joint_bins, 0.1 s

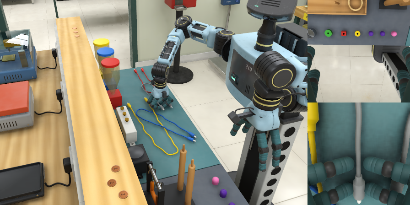R joints 92 77 -118 124 75 -68 -139, 357 -300 792, 0 0 -100, -99 -15 0, 9, tips 19 -13 109, 19 13 109, -19 14 109, -19 -14 109. L joints 12 131 3 99 -47 98 -81, 359 415 1166, 0 0 -100, 0 -100 0, 112, tips 19 66 131, 19 -66 131, -19 -66 131, -19 66 131. Torso joints 654. Base. Camera 781 863 1690, -26 -78 -57, -95 31 1

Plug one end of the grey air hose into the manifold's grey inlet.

128 128 128 128 128 128 128 4 128 129 128 128 127 128 128 128 128 128 128 128 128 128 128 128 128 128 128 255 128 128 128 128 128 128 128 128 128 128 128 128 128 128 128 128
